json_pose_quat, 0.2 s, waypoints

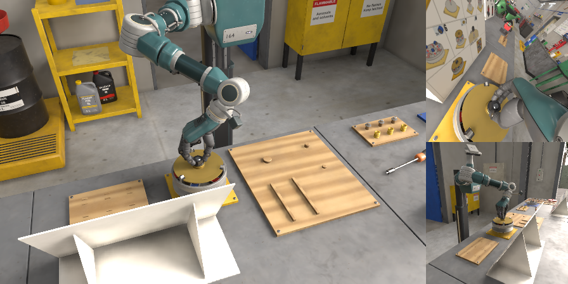R 562 -313 984, 0 0 -100, -18 -98 0, 19, tips 15 31 124, 24 64 125, 5 66 124, -10 41 57, -21 40 52. Base. Camera 1333 -544 1670, -74 27 -62, 36 93 -3
{"arm": {"position": [0.562, -0.313, 0.984], "rotation": [0.002, 0.996, -0.092, 0.000], "gripper": 0.019, "thumb": [0.015, 0.031, 0.124], "index": [0.024, 0.064, 0.125], "middle": [0.005, 0.066, 0.124], "ring": [-0.010, 0.041, 0.057], "little": [-0.021, 0.040, 0.052]}, "base": [0.000, 0.000, 0.000]}

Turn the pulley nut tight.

{"arm": {"position": [0.561, -0.313, 0.984], "rotation": [0.001, 0.940, -0.342, -0.001], "gripper": 0.005, "thumb": [0.019, 0.064, 0.108], "index": [0.021, 0.046, 0.118], "middle": [0.005, 0.050, 0.118]}}
